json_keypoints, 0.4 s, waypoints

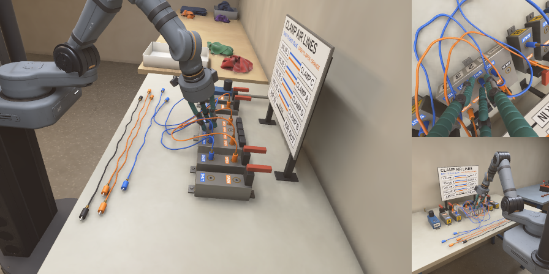R 639 14 894, 30 26 -92, -22 95 20, 28. Base. Camera 603 -795 1362, 3 84 -54, 100 2 10
{"arm": {"points": [603.3, -17.2, 1004.4, 644.2, -8.4, 889.4, 633.7, 37.4, 899.1]}, "base": [0.0, 0.0, 0.000]}

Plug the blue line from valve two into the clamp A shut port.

{"arm": {"points": [590.1, -26.9, 1075.8, 626.9, -11.4, 960.1, 618.7, 34.0, 973.6]}, "base": [0.0, -0.1, 0.000]}
